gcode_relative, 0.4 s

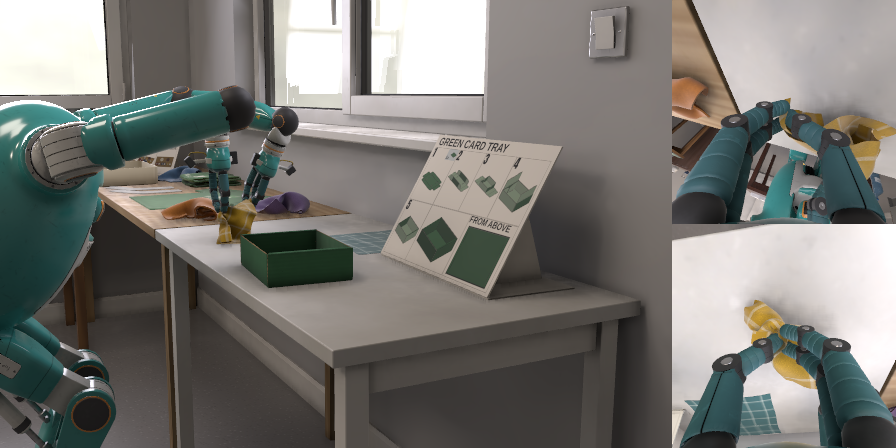R 462 40 86, 6 0 -100, -1 100 0, 0, tips 0 -10 145, 12 4 145, -12 3 147. L 560 141 76, -33 27 -90, 0 -96 -28, 0, tips 0 6 146, 12 -2 146, -12 -4 148. Base. Camera 26 -1835 365, 36 92 -17, 93 -37 -1

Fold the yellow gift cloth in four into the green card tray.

T1 G91 G1 X-0.4 Y18.9 Z-19.3
T2 G91 G1 X-0.3 Y19.9 Z-16.2 A0.7 B0.2 C0.0 S0.0
